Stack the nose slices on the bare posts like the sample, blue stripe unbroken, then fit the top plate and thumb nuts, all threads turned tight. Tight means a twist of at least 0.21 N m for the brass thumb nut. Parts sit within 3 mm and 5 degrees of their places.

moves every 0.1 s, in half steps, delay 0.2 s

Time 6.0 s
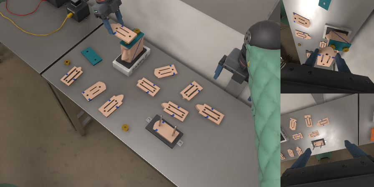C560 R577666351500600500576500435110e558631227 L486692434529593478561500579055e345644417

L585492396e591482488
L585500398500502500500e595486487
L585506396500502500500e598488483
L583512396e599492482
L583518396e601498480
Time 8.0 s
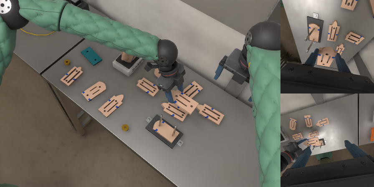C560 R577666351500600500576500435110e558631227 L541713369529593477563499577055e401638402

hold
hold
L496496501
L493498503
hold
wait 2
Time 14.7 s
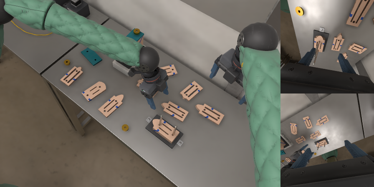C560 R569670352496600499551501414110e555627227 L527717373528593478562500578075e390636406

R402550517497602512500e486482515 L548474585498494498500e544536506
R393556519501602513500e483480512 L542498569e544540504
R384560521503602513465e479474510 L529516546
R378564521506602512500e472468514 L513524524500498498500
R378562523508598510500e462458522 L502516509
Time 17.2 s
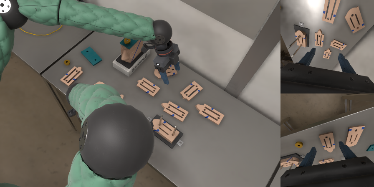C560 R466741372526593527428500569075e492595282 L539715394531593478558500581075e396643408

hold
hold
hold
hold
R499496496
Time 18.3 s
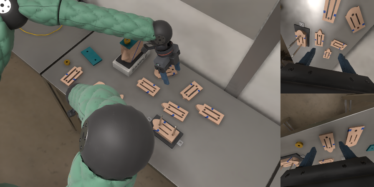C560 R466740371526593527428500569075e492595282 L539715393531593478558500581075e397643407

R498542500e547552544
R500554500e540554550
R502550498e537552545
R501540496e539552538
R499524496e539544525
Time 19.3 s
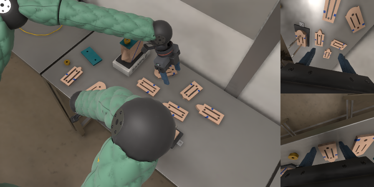C560 R466754372526593527428500569075e503607292 L539715393531593478558500581075e397643407

R500498498500502500460
R500498498500502500460
R498496498500500500460
R499498496500498500460
R501498496500500500490
R506482493500500500490 L514502491
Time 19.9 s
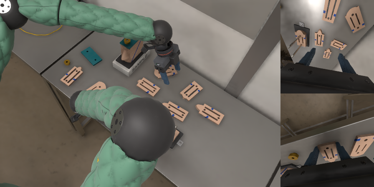C560 R466754372526593527428500569055e503607292 L539715394531593478558500581075e397643407

R513458489500500500490 L540512478
R532432475 L570526463
R557416458e552472409 L594538450e608542465
R574410447500488500500e572478383 L607546444e621548456
R581414441500468500500e597496364 L610550441e622558450
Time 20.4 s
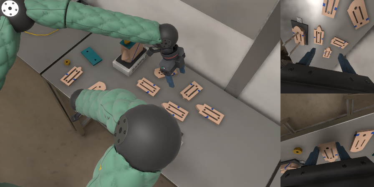C560 R471745368526593527428500569055e509602278 L549719389530593478559500581075e410647403

R576430444500450500500e612522359 L595550452e607562455
R569442450500438500500e618544361 L576548462
R562450455500432500500e621566366 L560544471
R557452456500432500500e615582372 L540534478
R557454456500432500500e608594377 L522530486
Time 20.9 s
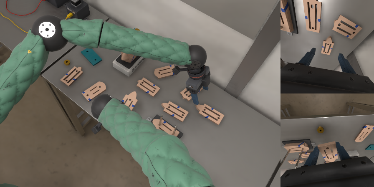C560 R490727355513593535407500537055e535606240 L574732377530593478558500581075e433658392

R556458453500432498500e598606385 L510524494
R556460453500428498500e588614395 L505518497
R553464455500428500500e574614410 L500508498500500500500
R556468453500426500500e563610424 L498504502
R554472453500422500500e553602440
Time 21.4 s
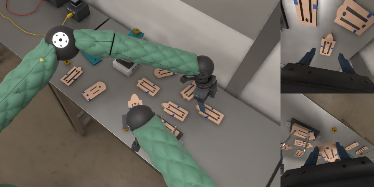C560 R506716343491593536403500476055e558631209 L580740374530593478558500581075e438662390

R551478454500422500500e540588458
R544492461500442500500
R535504471500466500500
R518510484498484500500
R504510493
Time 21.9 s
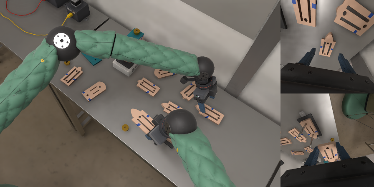C560 R520712331472592525433500426055e566650195 L580741374530593478558500581075e438662391

R498506500 L496496499
hold
hold
hold
hold
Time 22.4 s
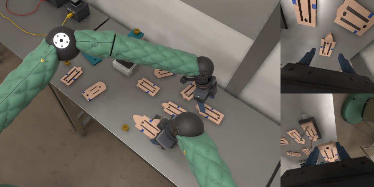C560 R522714330471593523436499423055e567651195 L580741374530593478558500581075e438662391

hold
hold
R494496501 L496496501
R493496503 L493496503
R493498503 L493496503
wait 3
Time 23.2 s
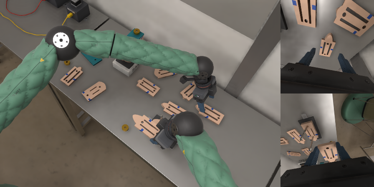C560 R521714330471593523436499423055e567651195 L579741375530593478558500581075e437662391

R524494514500500498500
R551494530499500496500e505500532
R570498545497500493500e506498546
R573502548495502493500e504496552
R561512539497502495500e508506547
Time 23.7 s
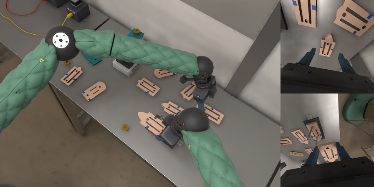C560 R530714336473594523436500423055e567650200 L579741375530593478558500581075e437662391

R543520526499500496500e508508539
R522524513
R505522503
R498520500
R496520501
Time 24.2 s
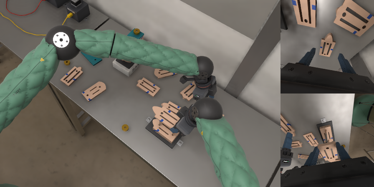C560 R541720342476595521436501423055e568651205 L579741374530593478558500581075e437662391

R496520501
R496518501
R496510501
hold
hold
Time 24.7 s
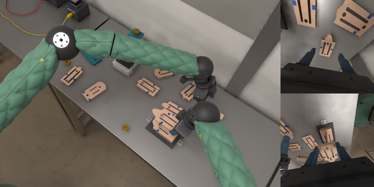C560 R541725342476595521436501423055e569653206 L579741375530593478558500581075e437662391

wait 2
R496520499505500505500 L496518499
R496542499508500510500e515538499 L495540497
R496564499e515540507 L497554497
R498568500e512532517 L498550500
R496566499e512532519 L496540501
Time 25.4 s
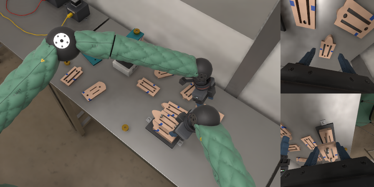C560 R541731342472593524436500423055e571658205 L579746374530593478558500581075e438665392

R496552499e512530519 L496524499
R496536499e509522516
R496522499502500500520e505512515 L497500497
Re503508513
R498500500500500500500
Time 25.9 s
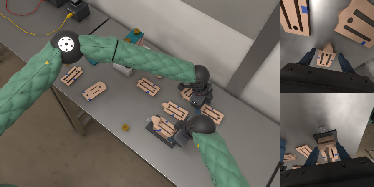C560 R541746342472593524436500423055e572662207 L579754374530593478558500581075e439669392

hold
hold
hold
hold
hold
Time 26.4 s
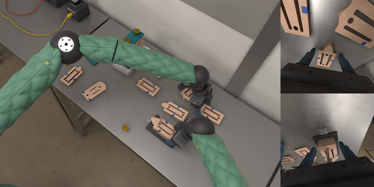C560 R541747342471593525436500423075e572662207 L579754374530593478558500581075e439669392

L496496501500500500460
L496496501500500500460
L498496500500500500460
L498496500500500498460
L498496500500500498490
L496496499500500500490
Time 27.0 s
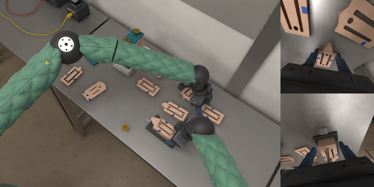C560 R541747342471593525436500423075e572662207 L579754374530593478559500581055e439669392

R498492500 L496498499500500500490
R512468494
R527438488 L496492499
R551412485500496500500 L487466495
R569398485500492500500e496492483 L472434489500502500500
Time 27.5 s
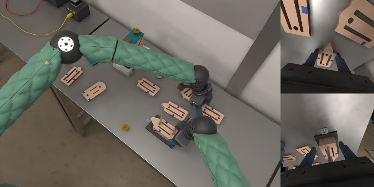C560 R544741341471593525436500423075e572661204 L579754374530593478558500581055e439669392

R583396488500492500500e495490493 L445406481502502502500
R591400490500490500500e497490503 L420394472502504502500e450428511
R592416492500490500500 L406398464502504502500e438426512
R589434496498490498500 L398406460501504504500e433432513
R572470498498494498500 L391416457501504504500e429436513
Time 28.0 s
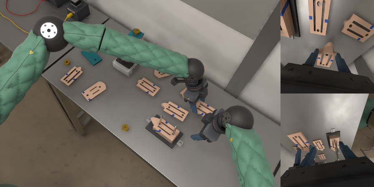C560 R565716338469592523442501419075e570659199 L564733369529593479560499580055e425650395

R547498501 L389420458501506504500e428440510
R523514499 L383428455501506504500e424446509
R504510499 L387440456501506504500e430456509
R496504499 L402462461501504504500
L427488471
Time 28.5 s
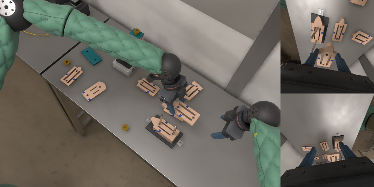C560 R577715338469593521444500417075e571659201 L536715357526594480563499577055e402631398

L458508484
L485514494
L496508499
hold
hold
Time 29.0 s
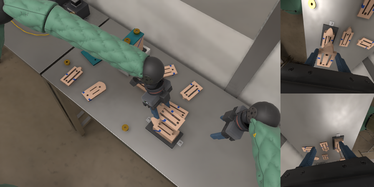C560 R577715338469593521444500417075e571659201 L527716354524595480564500577055e396629399

hold
hold
L498498500
R500498500 L498500500
L498500500
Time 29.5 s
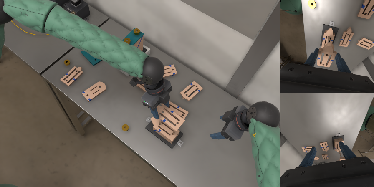C560 R577715338469593521444501417075e571659201 L526715354524595480564500577055e395629399

L498498500
hold
hold
L496508499
L494518501498500498500
L496522501
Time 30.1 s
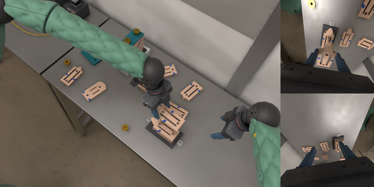C560 R577715338469593521444501417075e571659201 L527716354524595480564500577055e396629399

L498520502e518516504
L496518499
L496518499
L496518499
L498516500
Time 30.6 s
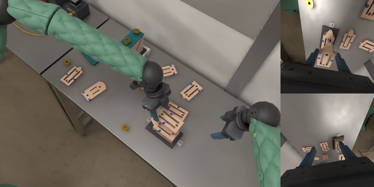C560 R577715338469593521444501417075e571659201 L526723354525595479564500577055e397631400

hold
L496500499
hold
hold
hold
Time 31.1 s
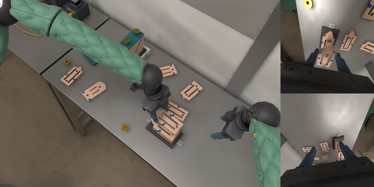C560 R577715338469593521444501417075e571659201 L526725354525595479564500577055e397632401

hold
hold
L496496501
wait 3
L498526500495500495500
L498556500492500490500
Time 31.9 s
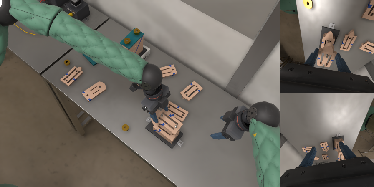C560 R577715338469593521444501417075e571659201 L526725354525595479564500577055e397632401

L496576501e519552523
L496572501e528540511
L496554499
L497534497500500500520
L496514499
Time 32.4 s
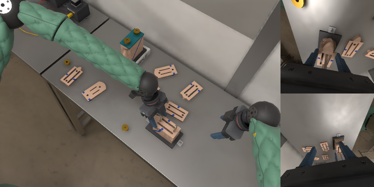C560 R577715338469593521444501417075e571659201 L526742354529593475564500577055e399640405

hold
L498498502
hold
hold
hold
R481506518 L478478514500502498500
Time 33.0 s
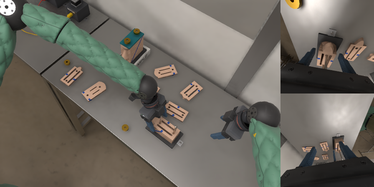C560 R577715338469593521444501417075e571659201 L526744354529593475564500577075e400641405

R464518541500498500500 L456460531500506498500
R444532567 L428450555500524500500e425526542
R437540580 L407460567500542502500e412550554
R433550585e502502597 L395468574500554500500e405566558
R437554580e501506595 L392476576500558500500e408568551
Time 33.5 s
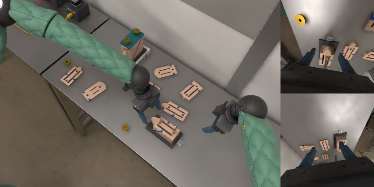C560 R568722350469593521445500416075e571659212 L513736363525593472575500566075e384644412

R443556569e500512588 L390480577500558502500e412562543
R453556555e501520578 L390484575500556502500e418556535
R467548538e503522560 L388488577500554502500e420550527
R481538520e502522544 L390492577500554500500e426544520
R492524508e504518530 L387494581502554500500e429540515
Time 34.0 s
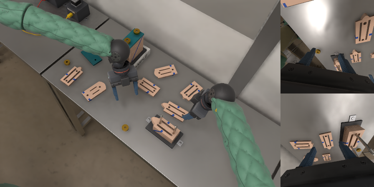C560 R555736366469593521445500417075e571660229 L486732383509592463597500522075e358657422

R498514500e503516521 L387496581502552502500e434538512
R498504498e502512517 L389498581502552502500e439534509
R498500498 L391502582500554502500e443532506
L391506582500556502500e448530503
L391508582502558502500e449528501
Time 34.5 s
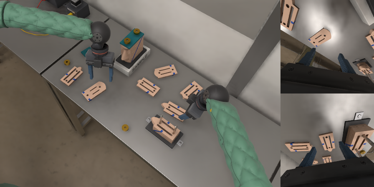C560 R554741367469593521445500417075e572662231 L458732404492593464597499476075e336665424

L396512577502552500500e453528499
L403516572502540502500e453530499
L421522560500524502500e461528499
L443524542
L470522522
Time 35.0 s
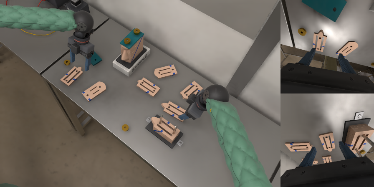C560 R554740367469593521445500417075e572662231 L433736423478593469581499441075e320671423

L490518506
L498508500
hold
hold
hold
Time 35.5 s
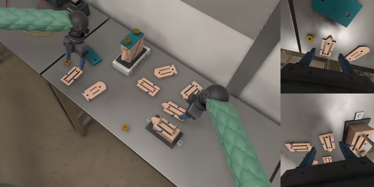C560 R554741367469593521445500417075e572662231 L429740427478593470580500440075e316674423

L500498498
hold
R501498496 L503498497
L503498495
hold
hold
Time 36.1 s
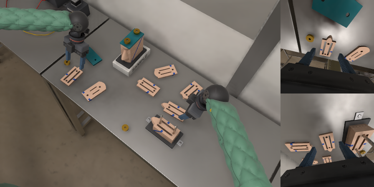C560 R554741367469593521445500417075e572662231 L429740427478593470580500440075e317674423

L500496498
R500500498
R501516496
R499536496500502502500
R499550496
R501552496e505526524
R500542498
